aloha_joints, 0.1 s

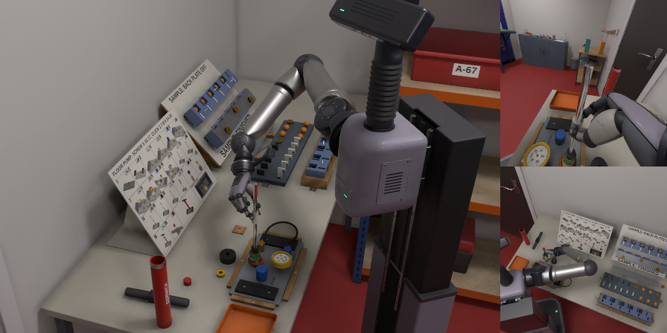R joints 49 104 98 130 -40 -36 -37, 286 -179 187, -34 51 -79, 82 57 2, 6, tips 13 26 104, 13 51 106, 6 38 54, -8 35 48. Torso joints 827. Base. Camera 662 1024 1126, -25 -81 -53, -96 29 0
[0.860, 1.809, 1.714, 2.276, -0.702, -0.620, -0.649, 0.08, 0.013, 0.026, 0.104, 0.013, 0.051, 0.106, 0.006, 0.038, 0.054, -0.008, 0.035, 0.048, 0.827, 0.000, 0.000, 0.000]

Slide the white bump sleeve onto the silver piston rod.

[0.829, 1.689, 1.584, 2.167, -0.676, -0.528, -0.806, 0.00, 0.013, 0.032, 0.102, 0.014, 0.045, 0.103, 0.006, 0.037, 0.054, -0.008, 0.035, 0.049, 0.827, 0.000, 0.000, 0.000]
